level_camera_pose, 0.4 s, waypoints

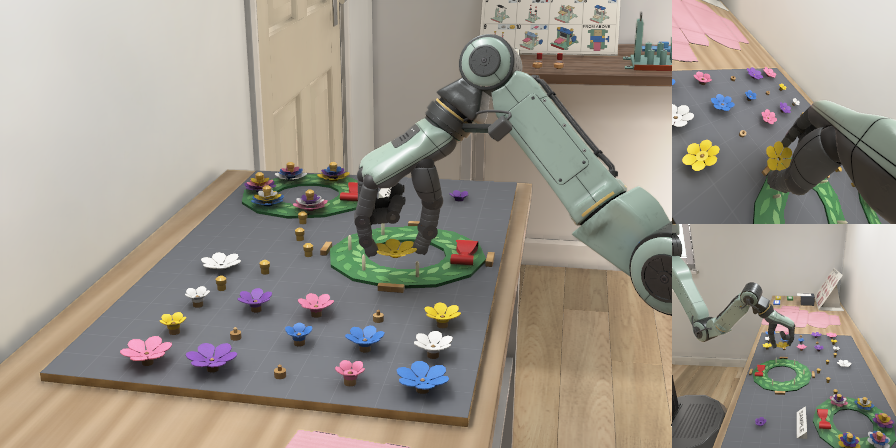R 65 464 1161, -3 100 0, -99 -3 -11, 29, tips 20 22 149, 20 88 150, 8 52 88, -14 49 78. Camera 550, -1 35 94, 100 3 0
R516616540497600500401497489029t500500500i500500500m500500500r500500500

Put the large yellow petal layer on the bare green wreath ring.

R530616579497600499413497451026t500502500i500498500
